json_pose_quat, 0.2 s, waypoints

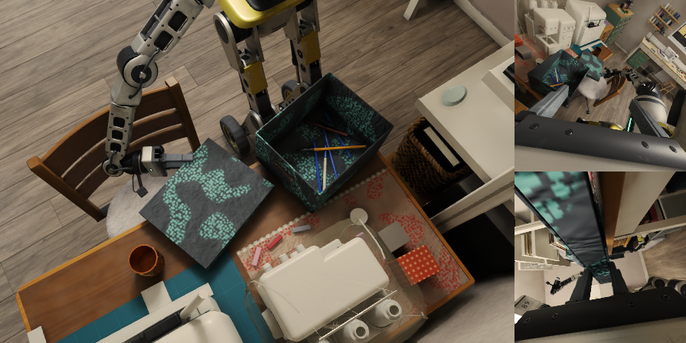R 287 -483 23, 52 85 0, 1 0 -100, 30. L 256 53 469, 16 -84 -51, -89 -35 29, 110. Camera 752 -566 1063, -30 20 -93, 54 84 0
{"right": {"position": [0.287, -0.483, 0.023], "rotation": [0.681, -0.681, 0.186, -0.196], "gripper": 0.030}, "left": {"position": [0.256, 0.053, 0.469], "rotation": [0.375, 0.758, -0.428, 0.319], "gripper": 0.110}}

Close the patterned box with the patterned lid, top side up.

{"right": {"position": [0.287, -0.483, 0.088], "rotation": [0.678, -0.684, 0.187, -0.196], "gripper": 0.020}, "left": {"position": [0.256, 0.053, 0.534], "rotation": [0.375, 0.757, -0.428, 0.320]}}
